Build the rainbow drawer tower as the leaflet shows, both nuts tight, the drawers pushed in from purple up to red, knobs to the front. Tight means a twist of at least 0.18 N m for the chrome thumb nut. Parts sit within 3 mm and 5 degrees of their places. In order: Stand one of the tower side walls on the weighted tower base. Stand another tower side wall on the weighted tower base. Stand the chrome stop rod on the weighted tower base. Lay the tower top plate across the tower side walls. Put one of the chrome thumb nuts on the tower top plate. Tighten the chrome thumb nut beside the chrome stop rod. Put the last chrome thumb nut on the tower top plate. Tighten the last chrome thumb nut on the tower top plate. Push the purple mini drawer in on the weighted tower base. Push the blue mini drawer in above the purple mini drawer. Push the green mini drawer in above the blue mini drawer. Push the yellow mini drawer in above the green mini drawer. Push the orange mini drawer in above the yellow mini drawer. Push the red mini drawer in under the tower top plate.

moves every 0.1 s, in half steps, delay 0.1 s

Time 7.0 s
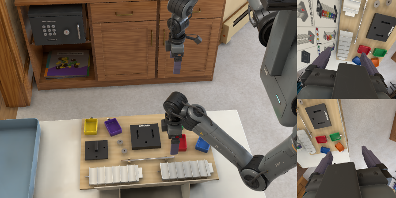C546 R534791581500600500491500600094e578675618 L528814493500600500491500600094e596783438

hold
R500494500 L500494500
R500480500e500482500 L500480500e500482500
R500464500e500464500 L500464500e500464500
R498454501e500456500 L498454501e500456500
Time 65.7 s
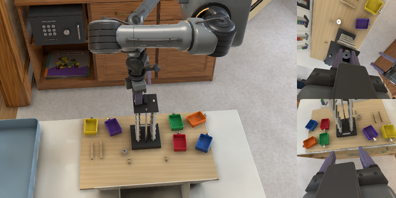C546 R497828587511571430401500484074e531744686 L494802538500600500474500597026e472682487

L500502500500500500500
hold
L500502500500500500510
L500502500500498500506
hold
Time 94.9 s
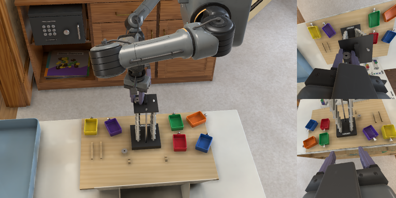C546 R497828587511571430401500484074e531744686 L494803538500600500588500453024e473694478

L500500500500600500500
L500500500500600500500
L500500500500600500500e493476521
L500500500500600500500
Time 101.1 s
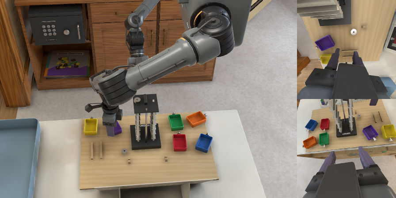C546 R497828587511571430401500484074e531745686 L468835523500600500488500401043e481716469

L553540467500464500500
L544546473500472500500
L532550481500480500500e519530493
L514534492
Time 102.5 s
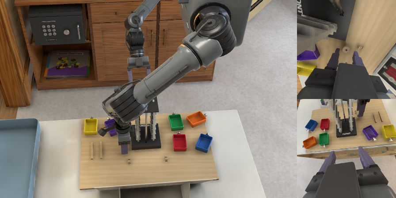C546 R497828587511571430401500484074e531745686 L479856516500600500515500401043e489731466

L498522499
Le508508498
hold
L502500499500500500460
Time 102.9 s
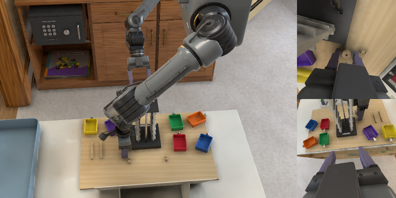C546 R497828587511571430401500484074e531744686 L479861516500600500514500401043e491735468

L500500500500500500460
L500498500500500500460
hold
L500500500500500500462
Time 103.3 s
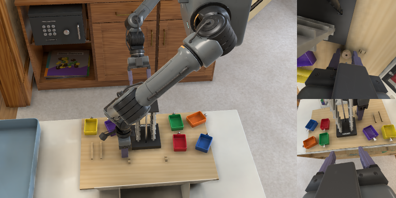C546 R497828587511571430401500484074e531744686 L479861516500600500514500401031e491735467

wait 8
L501502502
hold
hold
L494462508501496496500
L486422516503494489500
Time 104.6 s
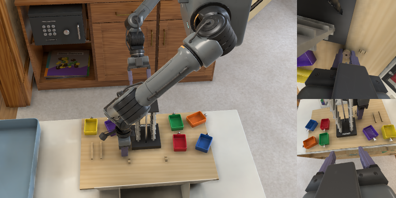C546 R497828587511571430401500484074e531744686 L480860516500600500515500401025e490733466

L467414524505490480500
L460424534507486471500
L463426539505484467500
L470422535506482469500
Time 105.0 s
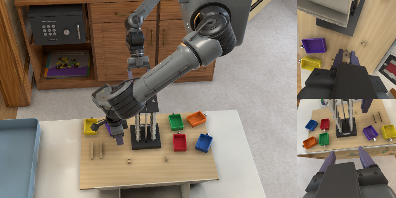C546 R497828587511571430401500484074e531744686 L473842523517598505523501403025e485725469

L480410526505480480500e480458501
L491402519502480491500
L499398513499482498500
L509396510499482498500
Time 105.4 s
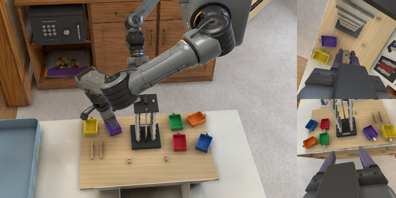C546 R496828587511571430401500484074e531744686 L469822528527596511538500407025e482715465

L511396509499482498500
L513400509500480500500e503444466
L532412512499478502500e502438470
L554428516495478505500e504458478
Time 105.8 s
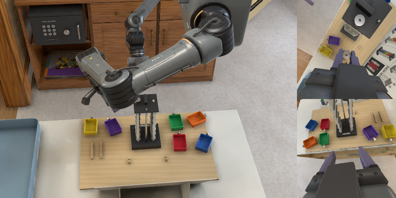C546 R497828587511571430401500484074e531744686 L471801530525596514549500413025e483707459

L577462522491480511500e502490493
L589492523487480514500e489494520
L596506523486480516500e474488542
L596510523486480516500e463490570
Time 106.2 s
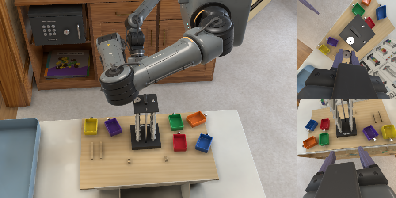C546 R497828587511571430401500484074e531744686 L490792535513599510565499424025e481700460

L598512523485482514500e456492602
L591510520485476514500e452482627
L555506512490442509500e471488591
L517502501496408501500e490480538
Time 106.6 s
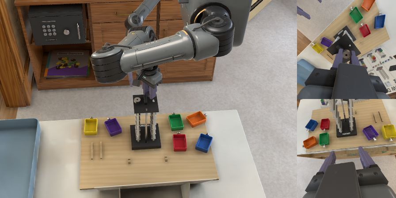C546 R497828587511571430401500484074e531744686 L509794539501600501575500434025e474698479

L501500498499394498500e496482509
L498500501500392500500
L501500502500390500500
L500502500500398500500
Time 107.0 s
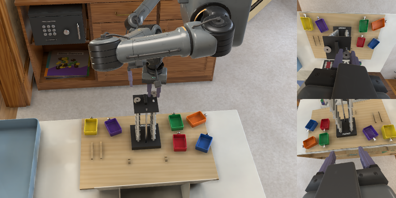C546 R497828587511571430401500484074e531745686 L511795539500600500599500514025e473698484

L498512499500438500500e503514495
L500520500e500510500
L500514500e502510501
L500508500500500500500e499504498
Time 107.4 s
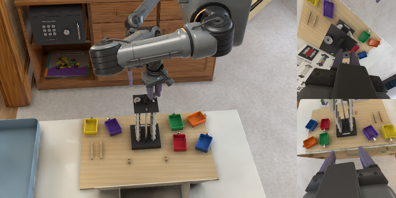C546 R497828587511571430401500484074e531744686 L511797539500600500587500550025e473701483

Le499502498
hold
hold
hold
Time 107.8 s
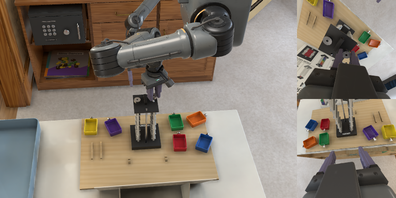C546 R497828587511571430401500484074e531745686 L511798539500600500587500550025e473701483

hold
L499504498
L499510498
L501516498
L500518500
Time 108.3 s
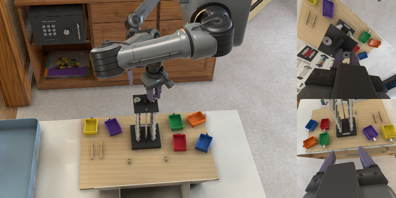C546 R497828587511571430401500484074e531745686 L511800539500600500587500550025e473702483

L500512500
hold
hold
L500502500500542500500
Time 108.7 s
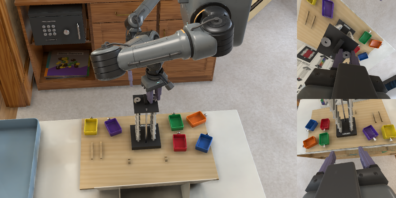C546 R497828587511571430401500484074e531745686 L511802539500600500587500550025e473704483

L500502500500586500500
L500502500500602500500e496482514
L500502500500604500500
L502502499500602500500
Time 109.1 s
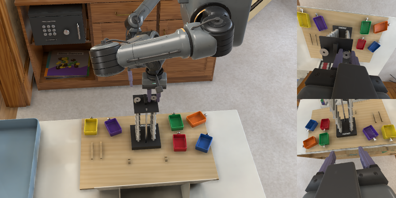C546 R497828587511571430401500484074e531745686 L510802539500600500600500491025e473701484

L502502499500602500500e495482512
L502502499500604500500
L502502499500602500500
L502502499500602500500e498482515
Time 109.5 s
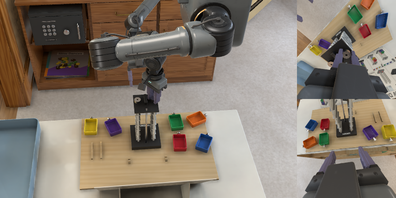C546 R496828587511571430401500484074e531745686 L511802539500600500556500417025e472697487

L500502500499604498500
L500502500499602498500
L502502499500602500500e497480518
L502502499500602500500
